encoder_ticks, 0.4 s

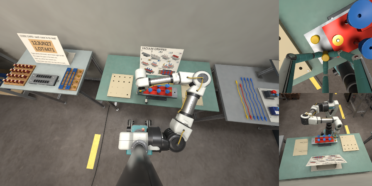R joints 114 29 -101 126 102 -79 -113, 454 -7 98, 0 0 -100, -89 -45 0, 16, tips 0 -15 198, 13 8 199, -11 7 198. Torso joints 297. Base. Camera 103 -5 956, 36 1 -93, 1 -100 0
3340,2376,894,3482,3214,1150,767,16,0,-15,198,13,8,199,-11,7,198,297,0,0,2048

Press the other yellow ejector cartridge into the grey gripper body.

3342,2376,896,3481,3217,1148,766,20,0,-18,198,14,9,199,-14,8,199,297,0,0,2048
